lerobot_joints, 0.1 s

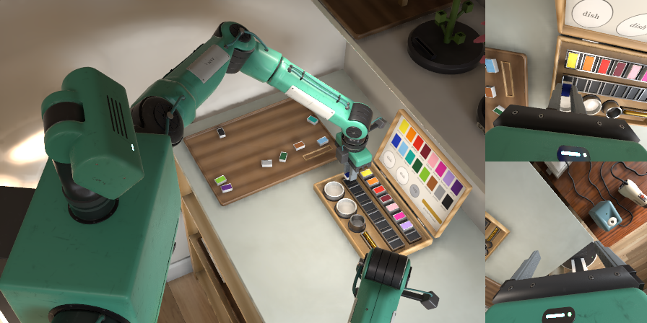R joints 62 9 -72 92 -118 103 -105, 541 51 237, 0 0 -100, 0 -100 0, 110. L joints 44 71 -74 81 80 -60 43, 500 588 55, 0 0 -100, 53 -85 0, 18. Torso joints 843. Camera 400 -592 1509, -11 63 -77, 99 12 -4
{"right_j1.pos": 62.4, "right_j2.pos": 9.5, "right_j3.pos": -71.8, "right_j4.pos": 92.0, "right_j5.pos": -117.5, "right_j6.pos": 102.7, "right_j7.pos": -105.0, "right_grip.pos": 100, "left_j1.pos": 44.4, "left_j2.pos": 71.3, "left_j3.pos": -74.4, "left_j4.pos": 80.8, "left_j5.pos": 79.7, "left_j6.pos": -59.9, "left_j7.pos": 42.5, "left_grip.pos": 16, "t1.pos": 843.4}

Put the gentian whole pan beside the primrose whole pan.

{"right_j1.pos": 62.4, "right_j2.pos": 9.5, "right_j3.pos": -71.8, "right_j4.pos": 92.1, "right_j5.pos": -117.5, "right_j6.pos": 102.8, "right_j7.pos": -105.0, "right_grip.pos": 100, "left_j1.pos": 44.0, "left_j2.pos": 70.4, "left_j3.pos": -74.5, "left_j4.pos": 79.8, "left_j5.pos": 79.4, "left_j6.pos": -59.3, "left_j7.pos": 42.4, "left_grip.pos": 0, "t1.pos": 843.4}
